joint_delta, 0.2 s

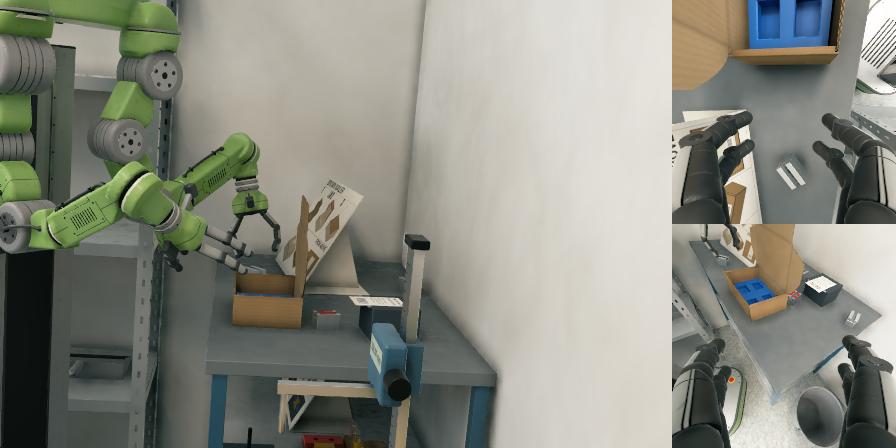R joints 9 -16 40 92 111 -137 64, 445 -46 196, 9 82 -57, 99 -1 13, 126, tips 18 -74 147, 18 74 147, -18 74 147, -18 -74 147. L joints 74 -27 46 102 78 -151 28, 223 485 114, 25 3 -97, -81 -54 -23, 77, tips 18 50 147, 18 -43 147, -18 -43 147, -18 43 147. Torso joints 805. Base. Camera 1371 -1410 537, -44 89 -15, 89 45 8

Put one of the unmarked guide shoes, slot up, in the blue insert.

R500499509500508492514500 L506539485477419528286490t500491500i500502500m500502500r500498500 T494 B500500500
